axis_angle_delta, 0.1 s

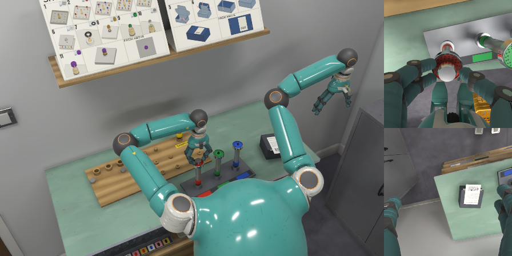R 341 -490 405, 0 0 -100, 0 100 0, 126, tips 0 -75 146, 12 74 147, -12 74 147. L 400 65 197, 2 0 -100, 2 -100 0, 31, tips 0 24 146, 12 -24 147, -12 -23 147. Base. Camera -671 374 1376, 72 -19 -67, -26 -96 -1

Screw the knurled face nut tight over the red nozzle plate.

right position: 0.0 0.0 0.0
left position: 0.1 0.1 0.1; rotation: -0.02 0.01 1.00 26.0; gripper: 3.1; thumb: 0.0 -0.1 0.0; index: 0.0 0.0 0.0; middle: 0.0 0.0 0.0
base: 0.0 0.0 0.0
